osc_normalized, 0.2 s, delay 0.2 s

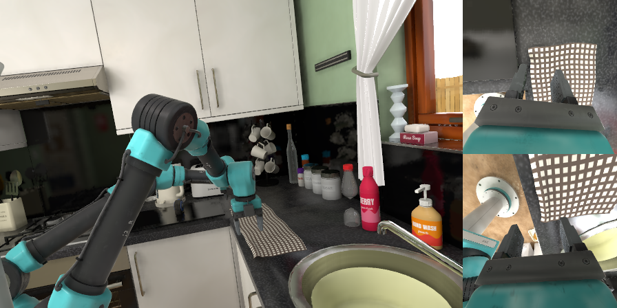R 583 -283 96, 0 1 -100, 71 -71 0, 66. L 883 3 94, 45 30 -84, 55 -84 -1, 44. Camera -161 -808 488, 79 59 -14, 58 -80 -13

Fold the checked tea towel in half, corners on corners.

[0.009, -0.005, -0.022, 0.000, 0.000, 0.000, -0.40, 0.010, 0.006, -0.016, 0.000, 0.000, 0.000, 0.06]
